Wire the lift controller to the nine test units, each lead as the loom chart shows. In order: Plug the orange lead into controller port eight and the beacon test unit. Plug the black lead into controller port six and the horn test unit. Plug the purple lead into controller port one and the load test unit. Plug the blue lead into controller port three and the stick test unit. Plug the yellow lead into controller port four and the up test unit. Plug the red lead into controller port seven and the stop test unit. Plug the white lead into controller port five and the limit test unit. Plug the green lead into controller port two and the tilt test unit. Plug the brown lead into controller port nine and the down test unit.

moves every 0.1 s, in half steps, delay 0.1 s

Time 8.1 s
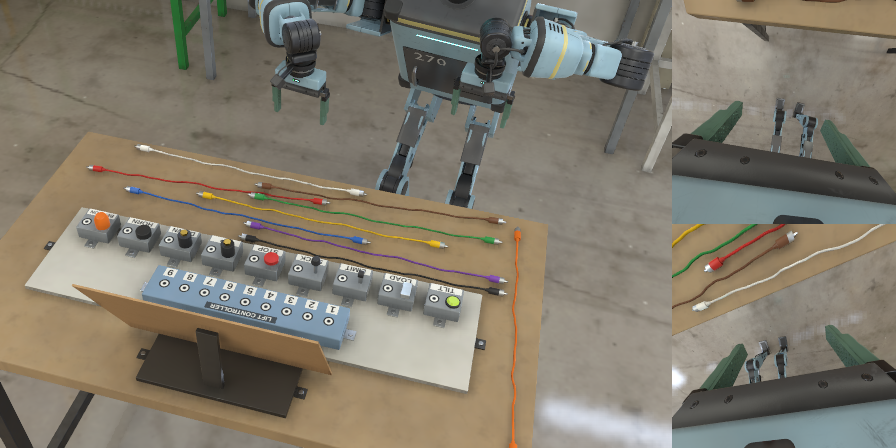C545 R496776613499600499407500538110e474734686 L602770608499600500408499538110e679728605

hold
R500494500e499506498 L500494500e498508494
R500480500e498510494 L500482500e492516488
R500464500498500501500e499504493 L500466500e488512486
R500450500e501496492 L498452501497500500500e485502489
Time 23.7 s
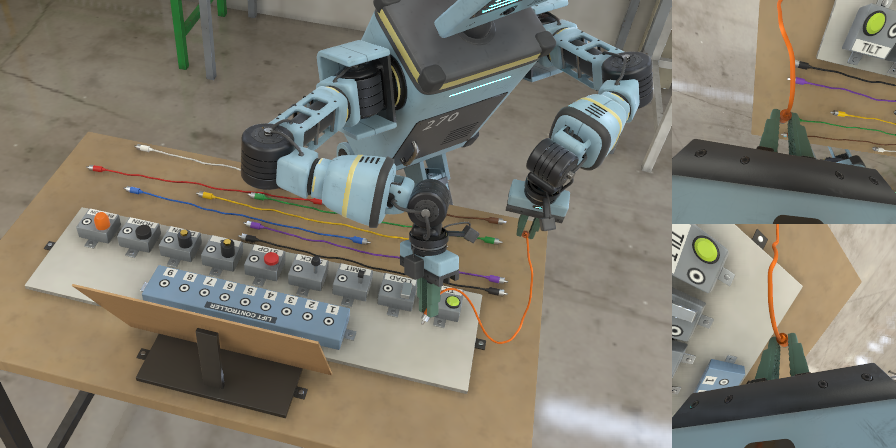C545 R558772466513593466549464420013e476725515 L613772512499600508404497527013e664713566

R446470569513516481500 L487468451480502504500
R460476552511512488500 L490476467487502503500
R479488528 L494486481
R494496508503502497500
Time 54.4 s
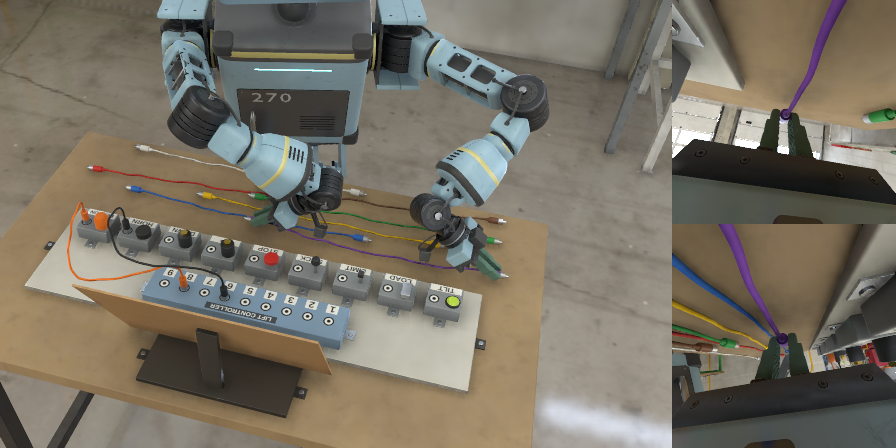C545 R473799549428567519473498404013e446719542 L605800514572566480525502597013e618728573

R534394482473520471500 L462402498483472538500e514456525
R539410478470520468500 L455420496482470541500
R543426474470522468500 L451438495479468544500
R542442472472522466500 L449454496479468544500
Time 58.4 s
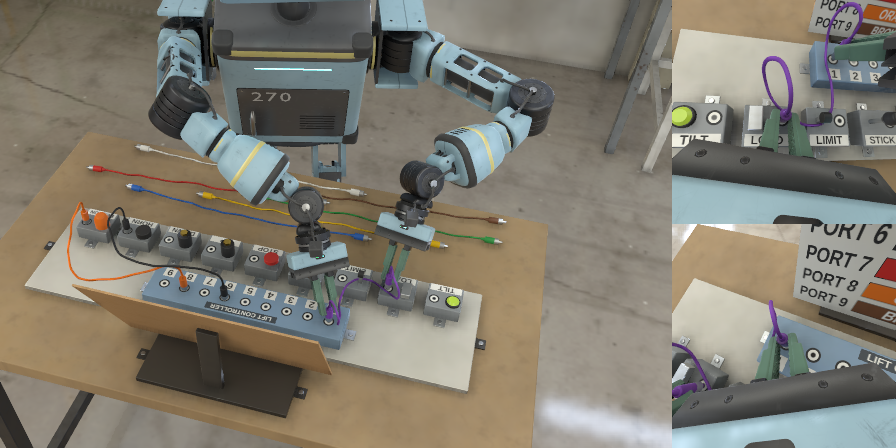C545 R516793475524576439407500464013e440721541 L545793498473576441409499541013e621739576

R498530501503500500500 L501528502
R498534504 L503532503
R500534503 L503532503
R498526504 L503522503
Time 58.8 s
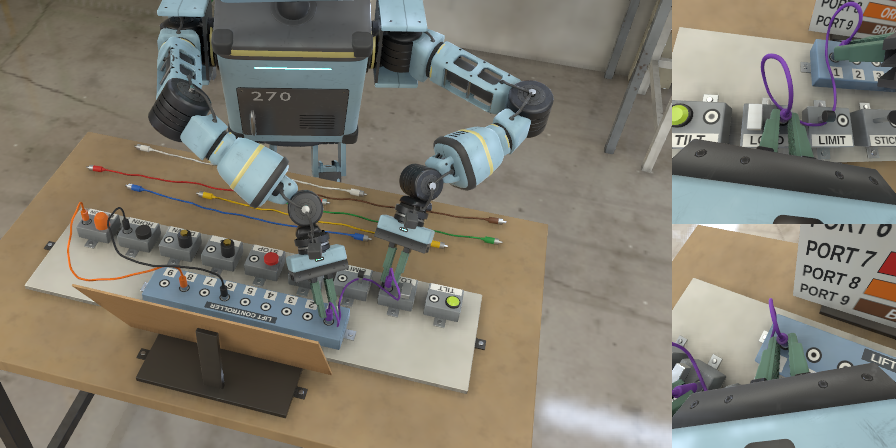C545 R516794475525574438407501464013e440722540 L545795498472575440409499541013e621740577

R498514501 L501512502
R500504500e504494502 L500502500
R500502500 L500498500
hold
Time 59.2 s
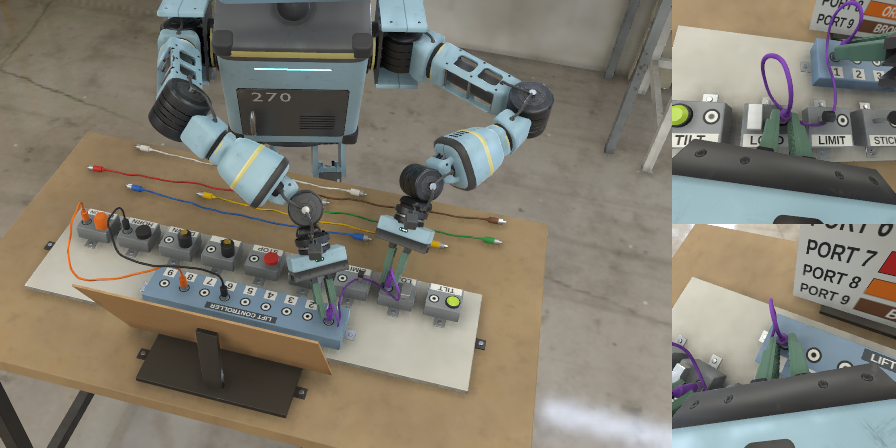C545 R516794475524576440407501464013e440721541 L545795498473576442409499541013e621740576

hold
R498502501500500500510 L500498500500500500510
hold
R500500500
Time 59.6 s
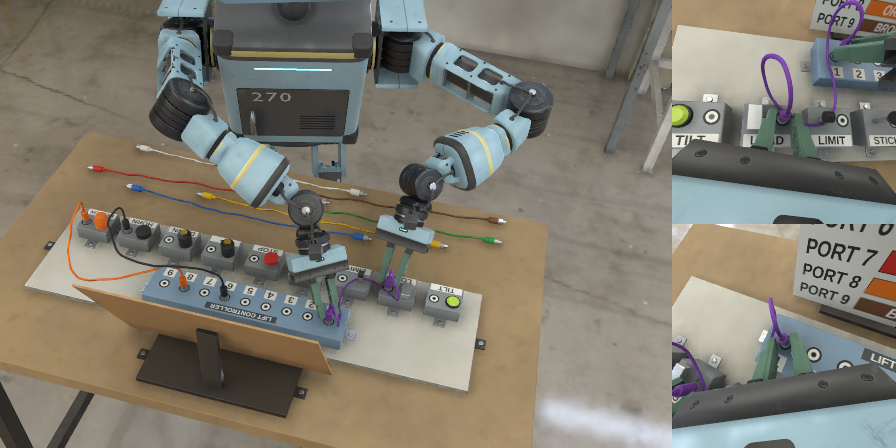C545 R516794475524576440407501464023e440721541 L545795498473576442409499541023e621740576

hold
R502490514 L503494503
R502472540 L505482509
R503452566e479444510 L507468515
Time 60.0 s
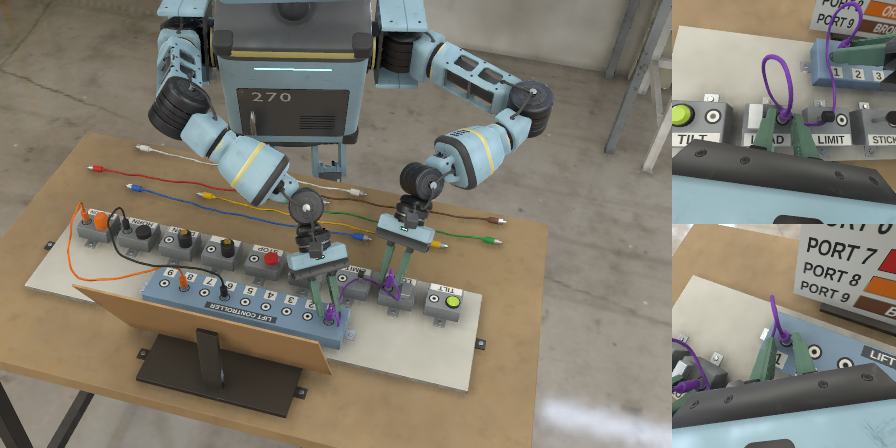C545 R516792479524576440407501464023e439719541 L545793498473576442409499541023e621739577

R503440587e480432514 L508460522e506494510
R499436598e479430518 L512458524e514476520
R492436601501500502500e473434520 L514456525
R479442602506496508500e472430526 L515456527505504493500
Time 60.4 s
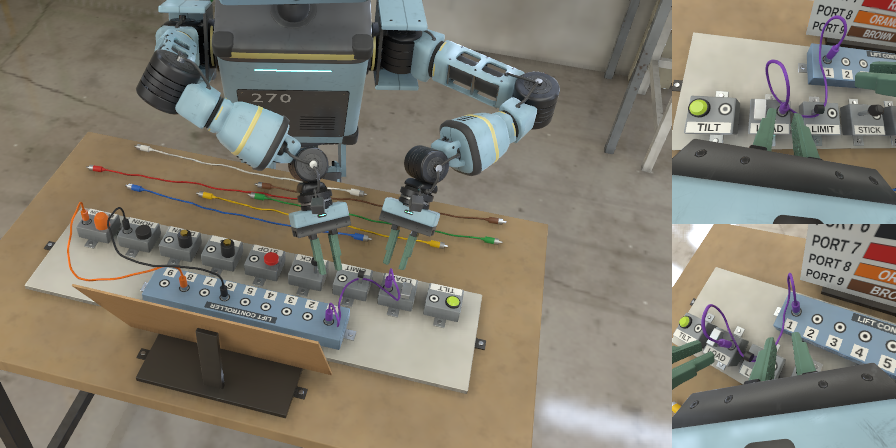C545 R516778498524576439407501464023e434704545 L548784503473576441409499541023e625734582

R467454604513488518500e472434529 L514466532514510483500
R455462596519480529509e471444527 L516468531519518473509
R446478585524476535500e470458523 L516476531524524466500
R440490572527474538500 L516484528526524462500
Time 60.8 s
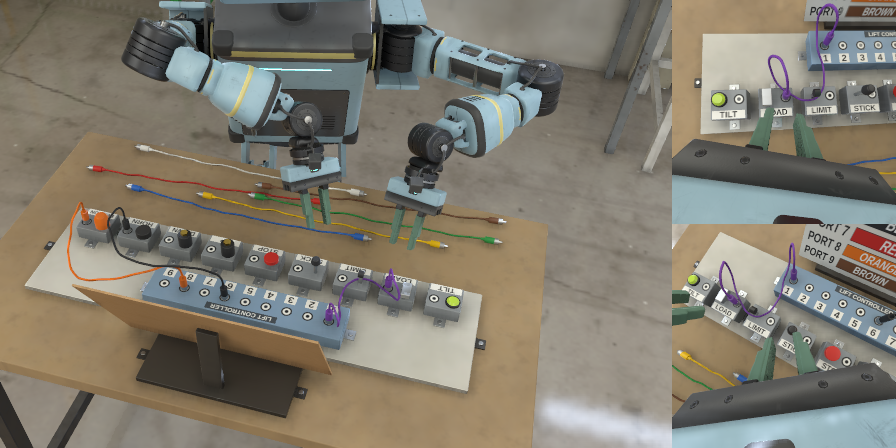C545 R507771519516586452413489452032e428692550 L551777510481587454415509552032e624728581

R437500559528472539500 L515492527527524461500
R435506550529472541500 L515494524526526460500
R434510546529472541500 L515496524526526460500
R433512544528474539500 L515496524527524461500
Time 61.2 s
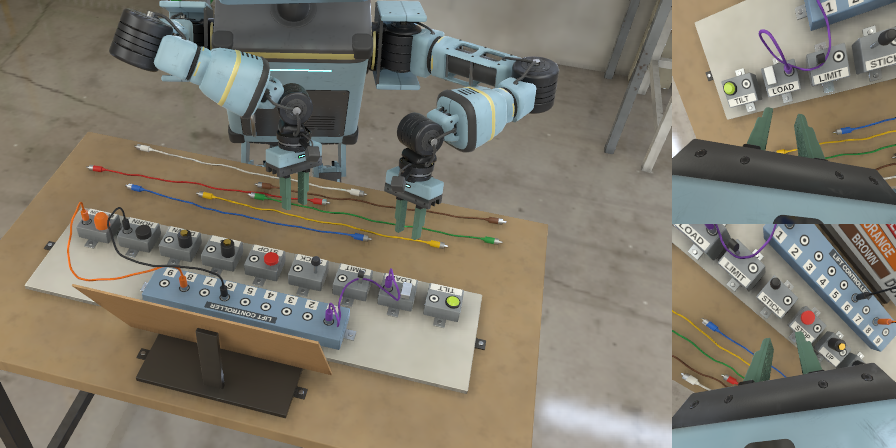C545 R493771530497596471430477433032e423691551 L555776516502596473431521569032e618722574

R428514545528474539500e493498501 L515498524527524461500
R425512551527474538500 L516496525524524461500
R423506560525474536500 L519490529523524465500
R430500562520480530500 L517488530518518472500
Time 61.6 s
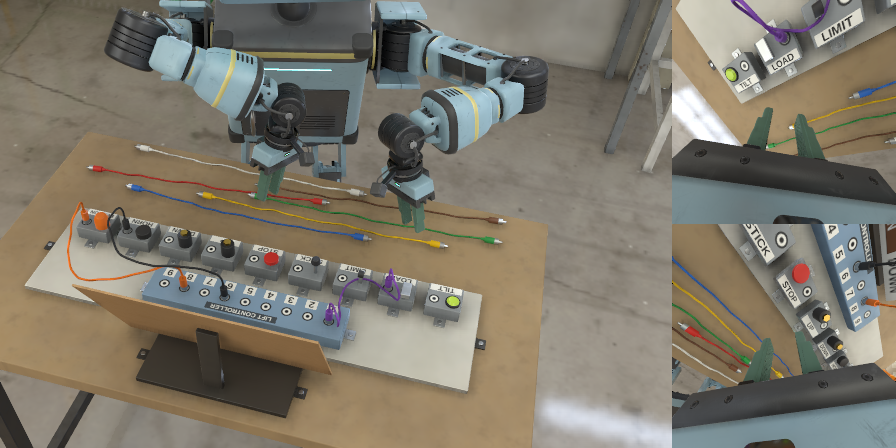C545 R477774541475596487451475416032e420691552 L558775521525596488451523584032e611718568

R447492555510490518500 L514486525510510484500e492480499
R467492538504496507500 L509492516505504493500
R486496520 L505496506
hold
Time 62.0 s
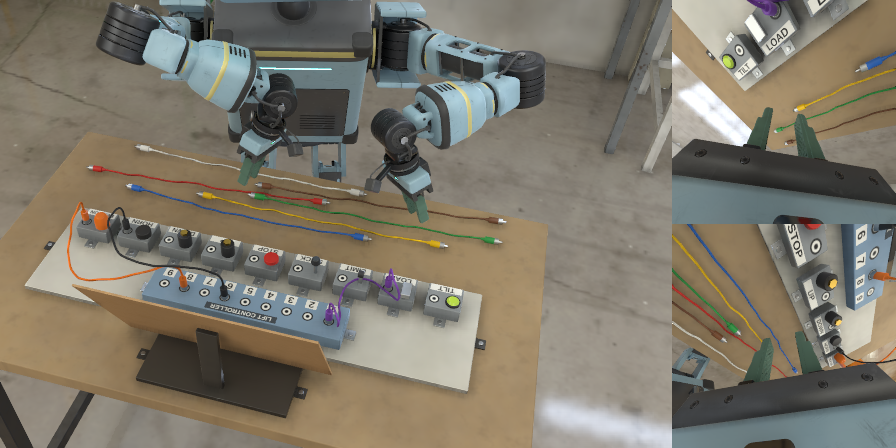C545 R469773550468594489457475413032e417688553 L560773525532594491457523588032e610715568

L500500500
hold
hold
B499500499
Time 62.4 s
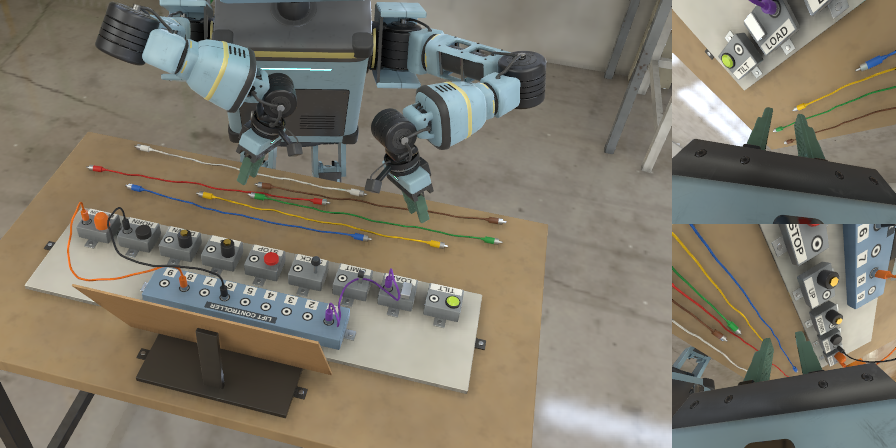C545 R469773550467594490457475413032e417688553 L560772525532594492457522588032e610715568

B491499490
B477498474
R498498504500500500500 B462496457
B451495445
